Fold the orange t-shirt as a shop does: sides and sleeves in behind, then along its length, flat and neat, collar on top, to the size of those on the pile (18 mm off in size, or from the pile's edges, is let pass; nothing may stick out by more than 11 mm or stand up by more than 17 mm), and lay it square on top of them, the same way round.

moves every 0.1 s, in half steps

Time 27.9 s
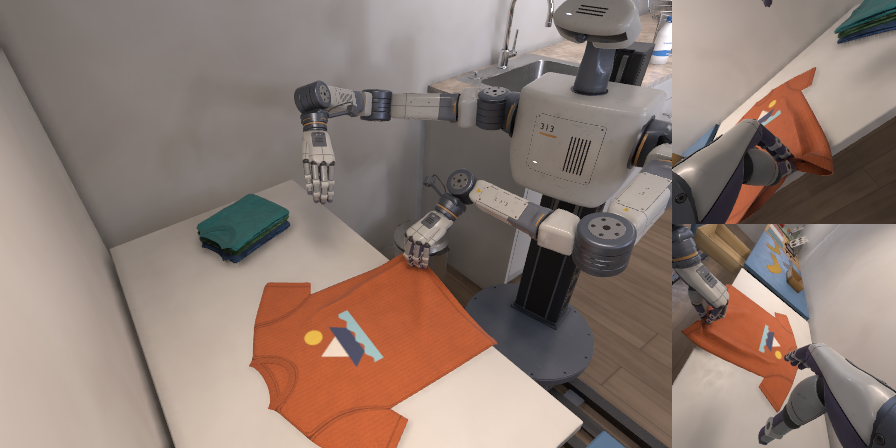C536 R481634478485598491522494403096t515488623i521606624m504606625r487607622l472604602e522618567 L537679456483598490584520551000t516458625i522446627m506448626r488453622l472451609e617634408

L527504517496502504500e510532500
L529504519498502506500e510530500
L531504519496502506500
L531504521496504506500
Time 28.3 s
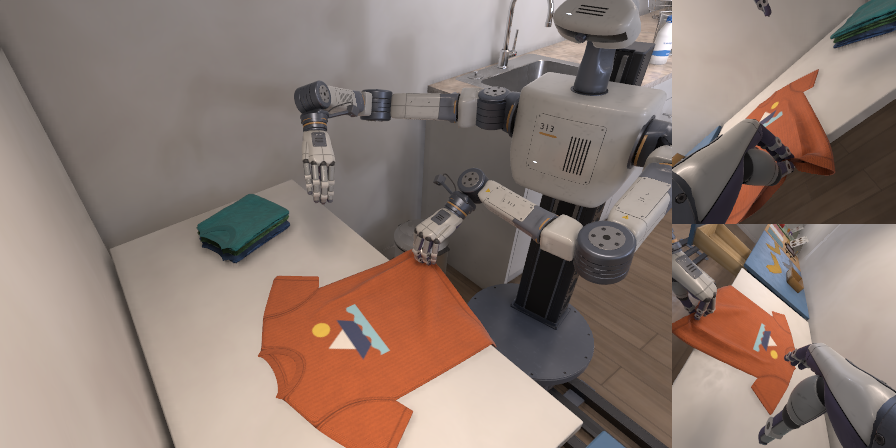C536 R481634478485598491522494403096t515488623i521606624m504606625r487607622l472604602e522618567 L543680460479597488584524549000t516458625i522446627m506448626r488453622l472451609e619639408

L529504519496502506500
L531504519496502506500
L531506519496502504500
L529504519496502504500
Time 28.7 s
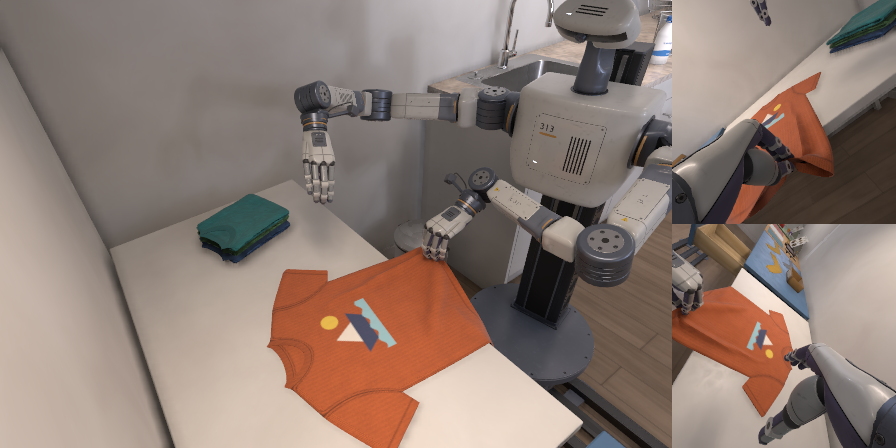C536 R481634478485598491522494403096t515488623i521606624m504606625r487607622l472604602e522618567 L549680464475596486583529547000t516458625i522446627m506448626r488453622l472451609e620641408

L529504519496502506500
L529504519498504506500e500502502
L527504517498504504500
L525504515498502504500
